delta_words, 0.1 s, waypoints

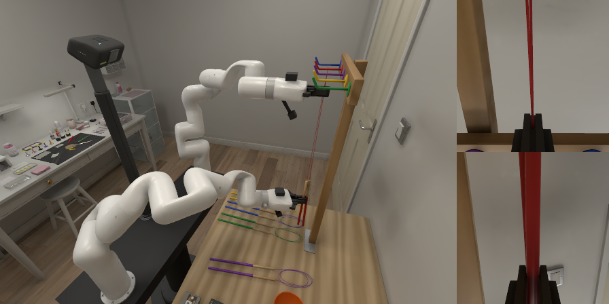R 288 703 675, 100 8 0, 0 0 100, 8. L 296 221 690, 94 0 -35, 35 0 94, 0. Camera 898, -3 54 84, 100 5 0

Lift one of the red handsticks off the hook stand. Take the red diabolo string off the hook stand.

R right 0 tipleft 1 close 8 L right 0 tipaway 0 close 1
